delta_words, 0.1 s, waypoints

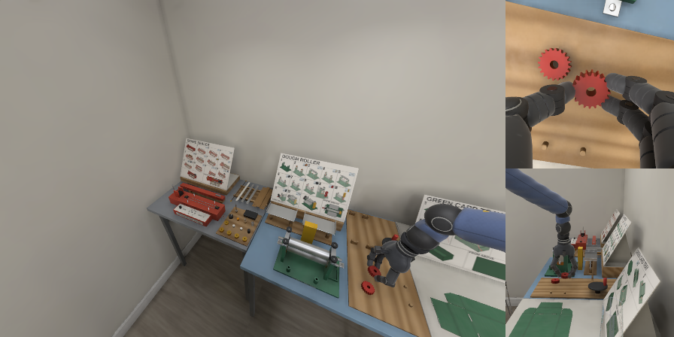R 520 762 349, -14 99 5, 27 -2 96, 32, tips 0 -28 176, 15 27 177, -15 25 178. Base. Camera 830, 0 56 83, 100 1 0

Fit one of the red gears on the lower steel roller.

R left 31 up 8 near 1 tipaway 8 cw 1 tipleft 20 close 14t500522492i500483494m500482494 B500500500
